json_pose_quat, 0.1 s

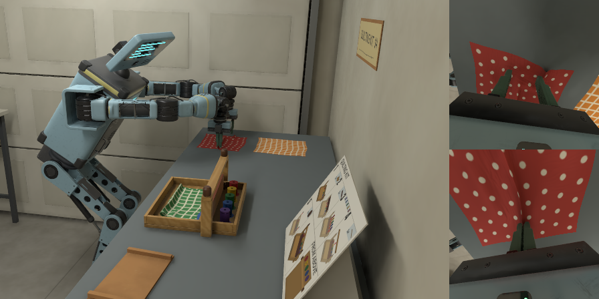R 612 39 13, 0 1 -100, 100 -6 0, 2. L 626 215 36, -1 1 -100, 100 -6 -1, 50. Base. Camera 856 -1940 662, -10 94 -32, 99 12 3
{"right": {"position": [0.612, 0.039, 0.013], "rotation": [0.004, -0.727, -0.686, -0.001], "gripper": 0.002}, "left": {"position": [0.626, 0.215, 0.036], "rotation": [0.007, -0.727, -0.686, -0.002], "gripper": 0.050}, "base": [0.000, 0.000, 0.000]}

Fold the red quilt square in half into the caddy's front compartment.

{"right": {"position": [0.612, 0.039, 0.011], "rotation": [0.003, -0.728, -0.686, -0.002]}, "left": {"rotation": [0.007, -0.727, -0.686, -0.001]}}
